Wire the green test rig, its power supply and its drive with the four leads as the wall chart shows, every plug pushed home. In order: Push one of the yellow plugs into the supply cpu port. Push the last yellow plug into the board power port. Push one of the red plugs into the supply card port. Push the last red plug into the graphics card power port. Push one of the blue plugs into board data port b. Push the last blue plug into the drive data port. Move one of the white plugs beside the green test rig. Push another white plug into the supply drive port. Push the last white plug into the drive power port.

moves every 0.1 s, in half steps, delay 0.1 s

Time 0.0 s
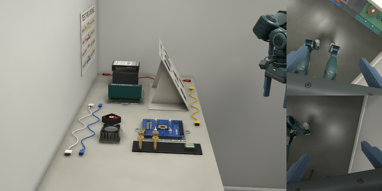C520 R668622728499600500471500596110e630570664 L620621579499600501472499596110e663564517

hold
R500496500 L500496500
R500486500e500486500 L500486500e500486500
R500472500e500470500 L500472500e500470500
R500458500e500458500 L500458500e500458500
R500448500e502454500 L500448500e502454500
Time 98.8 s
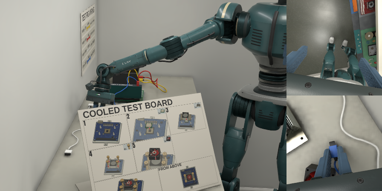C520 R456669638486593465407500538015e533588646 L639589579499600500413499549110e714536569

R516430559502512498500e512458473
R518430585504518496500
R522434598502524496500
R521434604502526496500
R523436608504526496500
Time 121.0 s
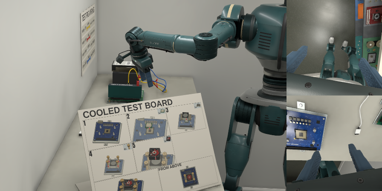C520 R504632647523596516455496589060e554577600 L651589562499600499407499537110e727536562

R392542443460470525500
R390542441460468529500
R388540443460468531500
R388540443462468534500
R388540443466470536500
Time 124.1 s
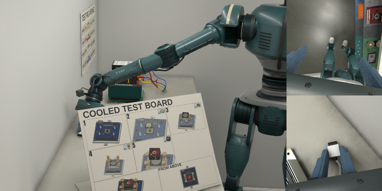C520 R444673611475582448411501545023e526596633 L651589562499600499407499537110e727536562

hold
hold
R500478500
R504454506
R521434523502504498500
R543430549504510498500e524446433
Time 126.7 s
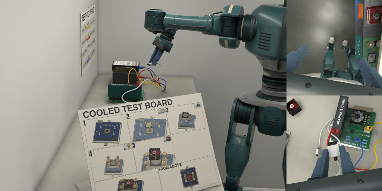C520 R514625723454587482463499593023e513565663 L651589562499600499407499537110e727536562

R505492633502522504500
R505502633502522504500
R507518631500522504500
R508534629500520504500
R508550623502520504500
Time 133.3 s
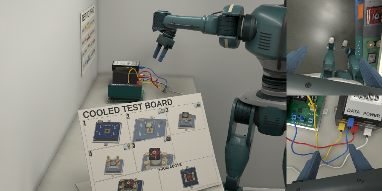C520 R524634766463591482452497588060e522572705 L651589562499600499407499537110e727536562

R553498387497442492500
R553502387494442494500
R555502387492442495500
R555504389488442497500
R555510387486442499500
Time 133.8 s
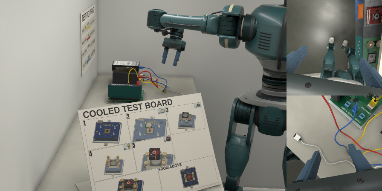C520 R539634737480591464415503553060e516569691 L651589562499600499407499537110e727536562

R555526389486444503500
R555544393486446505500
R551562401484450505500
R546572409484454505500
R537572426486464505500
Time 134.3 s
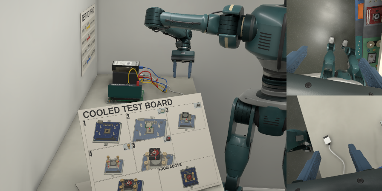C520 R553646710497585448400502509060e515567684 L651589562499600499407499537110e727536562

R527566448490474503500
R516556471494486502500
R507542488498494500500
R502524498500498500500
hold
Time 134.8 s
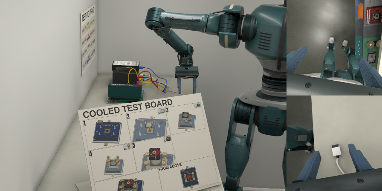C520 R557659703502582443400500496060e516568689 L651589562499600499407499537110e727536562

R500500500
hold
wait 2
R502522498500498500479
R502544494498498500500
R502552494498498500500
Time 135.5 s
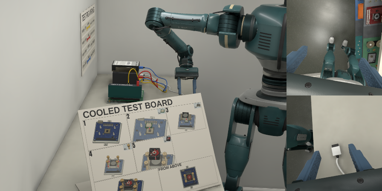C520 R557662702503582443400500496055e517569692 L651589562499600499407499537110e727536562

R502548496
R500540498500498500500
R500532498
R500518500
hold
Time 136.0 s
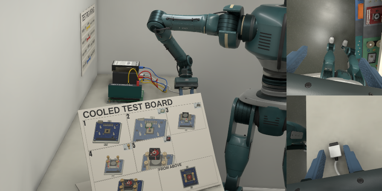C520 R557673701503582442400500495039e519573698 L651589562499600499407499537110e727536562

hold
hold
R500500500
R500500500500500500461
hold
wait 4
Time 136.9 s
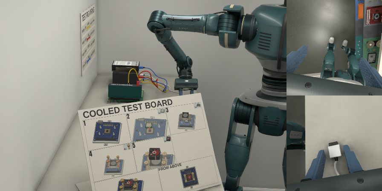C520 R557673702503582443400500495032e519573698 L651589562499600499407499537110e727536562

hold
hold
hold
hold
R498486504
R495468508
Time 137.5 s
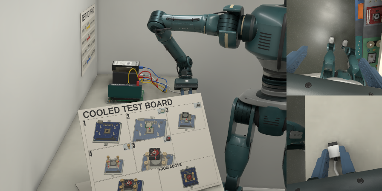C520 R557673702503582442400500495023e519573698 L651589562499600499407499537110e727536562

R493446516502504498500
R486428525504508498500
R479412543506518496500
R472402556510528495500
R467398568512536495500
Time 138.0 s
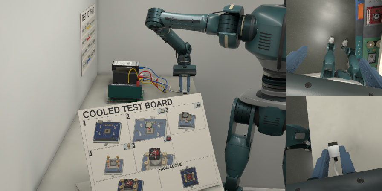C520 R553652711499585447400503507023e515567687 L651589562499600499407499537110e727536562

R461402578512544495500
R456420587512550497500
R454442597514556497500
R453468603512558499500
R453488605510558501500
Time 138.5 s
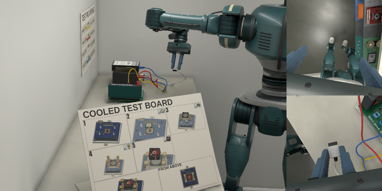C520 R541634734482591462414504550023e516568690 L651589562499600499407499537110e727536562

R451498603510560503500
R451502603508560505500
R451502603505560508500
R453502605503560510500
R453508605499558512500
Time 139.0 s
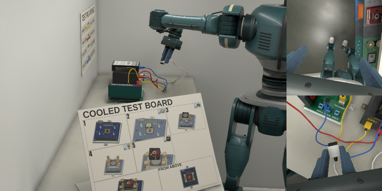C520 R528633761462591481452498587023e521571702 L651589562499600499407499537110e727536562

R453516603497558516500
R453530603497558518500
R453538599495554518500
R451546581495544516500
R450550557497532512500
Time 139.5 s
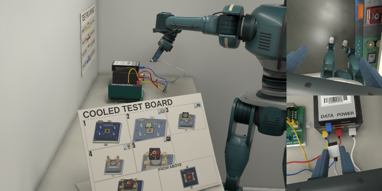C520 R516640784446584497494500600023e528575713 L651589562499600499407499537110e727536562

R458546533499518508500
R467534516
R482520505
hold
hold
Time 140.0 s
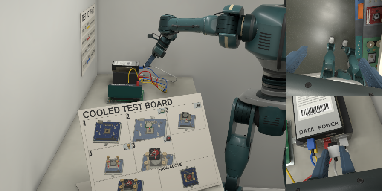C520 R508648790442582502505501600023e532579718 L651589562499600499407499537110e727536562

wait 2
R498500500
R492500501
R490498501498498500500
R490498501
R490498501500498500500
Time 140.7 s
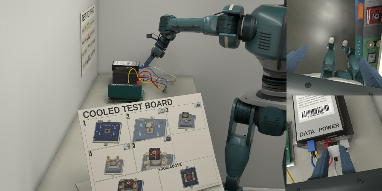C520 R506648790442582501504502600023e532579718 L651589562499600499407499537110e727536562

R488498501
R488498501
R488500501
R488500501
R490500501
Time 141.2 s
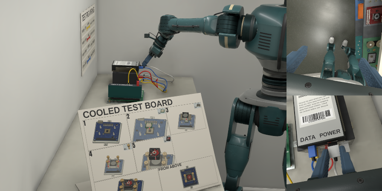C520 R503647790442582501504501600023e532579718 L651589562499600499407499537110e727536562

R488500501
R486500501
R482500501
R478500501500498502500
R474502502
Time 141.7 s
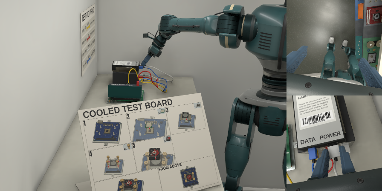C520 R502647791444583500504502600023e532579719 L652589562499600499407499537110e727536562

R476502500
R476500500
R470502502
R466502502
R462502504
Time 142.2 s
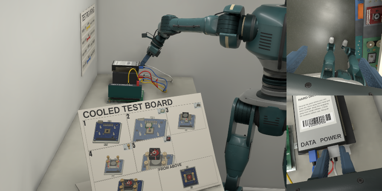C520 R501647791445583500504503600023e533579719 L652589562499600500407499537110e727536562

R456502503
R496506502500500500500
hold
hold
hold
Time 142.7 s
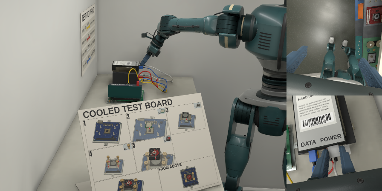C520 R501647791445584499504503600023e533579719 L651589562499600499407499537110e727536562

hold
hold
R498506502
R502506500
hold
R504504500
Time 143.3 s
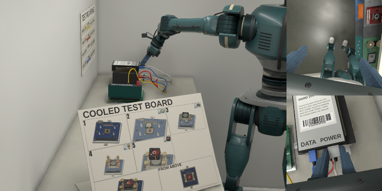C520 R501647791444583499504503600023e533579719 L651589562499600499407499537110e727536562

hold
hold
R500500500500500500500
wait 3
R500500500500500500515
hold
hold
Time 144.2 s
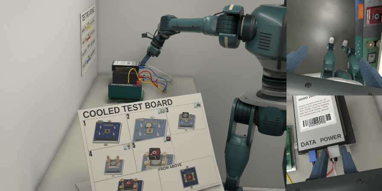C520 R501647791444583499504503600036e533579719 L651589562499600499407499537110e727536562

hold
R504494500
R516476499500500498500
R525456490502496496500
R524444464506486494500
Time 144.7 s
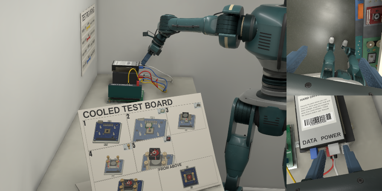C520 R504643790446584499503502600038e531577717 L651589562499600499407499537110e727536562

R517446431511474493522
R507460398517462491500
R500474378519454489500
R497480369519450489500
R497482369517450489500
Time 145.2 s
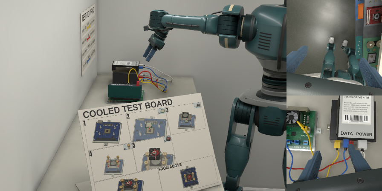C520 R506633764453588496469488594060e517569694 L651589562499600499407499537110e727536562

R497482369517450491500
R497482369517448491500
R497482369515446491500
R497482369513446491500
R499480370511446493500e510490378
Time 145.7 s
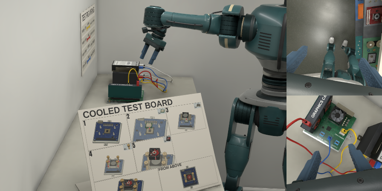C520 R506628730462592490430479568060e514562663 L651589562499600499407499537110e727536562

R499480370511446493500e520496375
R496480371510446495500e530500374
R496480371508446495500e542496376
R496482371508446497500
R496480373506448496500
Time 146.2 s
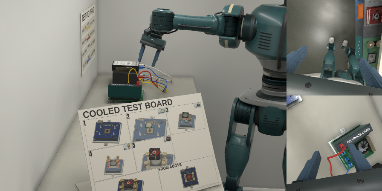C520 R506622696473595484406477524060e524561630 L651589562499600499407499537110e727536562

R496476373506448498500
R496474373504446498500
R496472375502446498500
R494470375502448500500
R494468375500448502500
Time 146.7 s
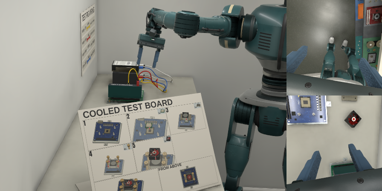C520 R506616665483596478404479481060e541560609 L651589562499600499407499537110e727536562

R494468375500448502500e583480451
R494468375498448502500e578464465
R494468375498448502500e572464475
R494468377496448502500
R494468375496448504500
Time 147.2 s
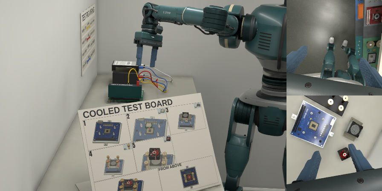C520 R505606629495596471428476435060e566553596 L651589562499600499407499537110e727536562

R494472375494448506500
R494476375492448505500
R494478373492448505500
R492482373489448507500
R492488371489448507500
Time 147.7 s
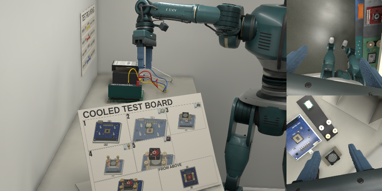C520 R504600595505594465468469411060e574551595 L651589562499600499407499537110e727536562

R492492371487448509500
R494496371485450509500
R492500371485450509500
R490504371483450511500
R492508375483452511500
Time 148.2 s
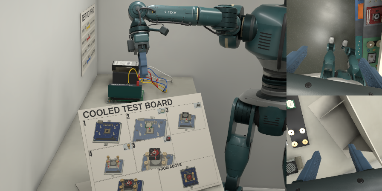C520 R504599564515590460510458410060e571552595 L651589562499600499407499537110e727536562

R495514387485460509500
R498524408488470507500
R501534430490480505500
R505544448492488503500
R509552460
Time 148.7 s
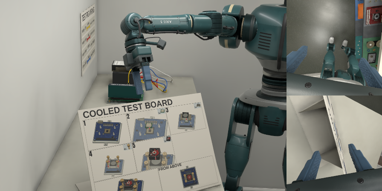C520 R505606537523587456540450423060e559559598 L651589562499600499407499537110e727536562

R510554469
R508546476
R505532484
R502516494500500502500
hold
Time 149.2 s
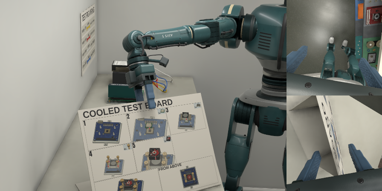C520 R508616532523587455540450423060e558565598 L651589562499600499407499537110e727536562

hold
hold
R500500500500500500460
R500500500500500500460
R500500500500500500460
R500500500500500500460
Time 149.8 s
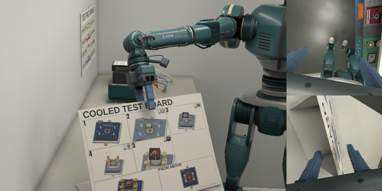C520 R508616532522587455540450423045e559565597 L651589562499600499407499537110e727536562

R500500500500500500460
hold
hold
hold
hold
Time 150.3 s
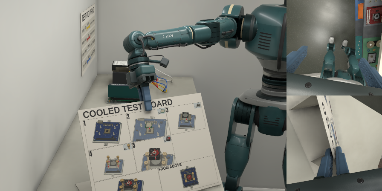C520 R508615532522587455540450423003e559565597 L651589562499600499407499537110e727536562

hold
R500496500
R500482500
R500468500
R500462498
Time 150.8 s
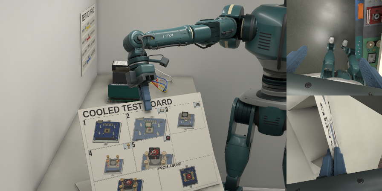C520 R508614532522587456540451423003e559563598 L651589562499600499407499537110e727536562

R498468500
R498482500
hold
R502498500498500498500
hold
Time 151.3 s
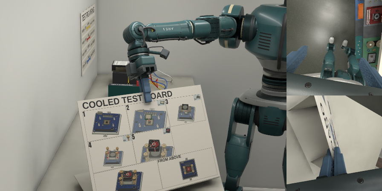C520 R507609532522587456540451423003e558562598 L651589562499600499407499537110e727536562

R500492502
R501480508
R505464516498498500500
R508450527498496500500
R509444541498492500500
